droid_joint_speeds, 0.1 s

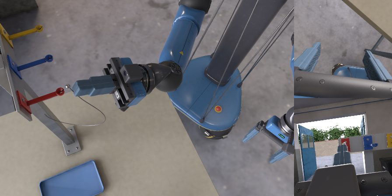R joints -20 37 71 -114 -42 91, 784 -103 513, 80 -36 49, -44 -89 6, 0. L joints 19 -4 115 10 -90 164, 476 310 123, 41 -4 -91, 0 -100 4, 94. Torso joints 803. Camera 874 105 943, -33 -22 -92, -64 77 4

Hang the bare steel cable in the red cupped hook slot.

[0.02, 0.06, -0.12, -0.08, 0.00, 0.11, 1.00, 0.02, 0.00, 0.00, 0.01, 0.00, -0.01, 0.00, 0.000]
